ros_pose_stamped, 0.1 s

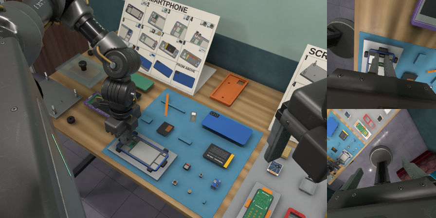R 375 -96 482, 0 0 -100, 0 -100 0, 110. L 299 412 32, 0 0 -100, 87 49 0, 15. Base. Camera 162 -170 787, 29 62 -73, 90 -43 -1
right_pose: {position: {x: 0.3746, y: -0.0956, z: 0.4818}, orientation: {x: -1.000, y: 0.000, z: 0.000, w: 0.000}}
right_gripper: {position: 0.1100}
left_pose: {position: {x: 0.2986, y: 0.4117, z: 0.0318}, orientation: {x: -0.507, y: -0.862, z: 0.002, w: 0.001}}
left_gripper: {position: 0.0145}
base: {forward: 0.0000, left: 0.0000, turn_left: 0.000}

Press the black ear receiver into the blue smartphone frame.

right_pose: {position: {x: 0.3745, y: -0.0955, z: 0.4819}, orientation: {x: -1.000, y: 0.000, z: 0.000, w: 0.000}}
left_pose: {position: {x: 0.2981, y: 0.4111, z: 0.0306}, orientation: {x: -0.507, y: -0.862, z: 0.002, w: 0.001}}
left_gripper: {position: 0.0121}
base: {forward: 0.0000, left: 0.0000, turn_left: -0.001}
